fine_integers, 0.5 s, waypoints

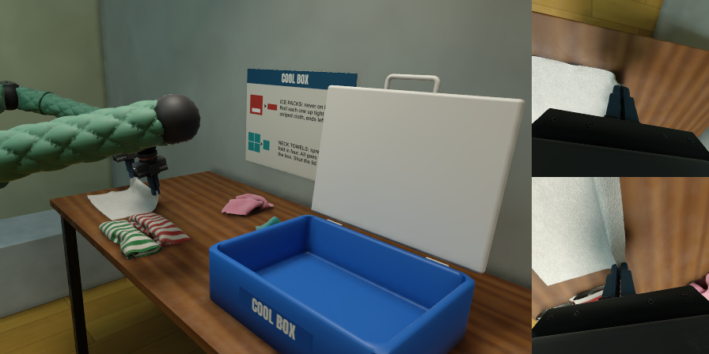R 735 -134 70, 16 -3 -99, 97 -19 17, 4. L 798 114 72, 16 -3 -99, 97 -19 16, 3. Camera -76 -1317 525, 74 61 -27, 64 -77 3
73462,-13440,7012,23221,19108,1576,418,79849,11353,7193,23246,19118,1528,346

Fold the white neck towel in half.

69848,-12676,9108,22222,18298,2877,529,75501,12241,9296,22280,18336,2828,546
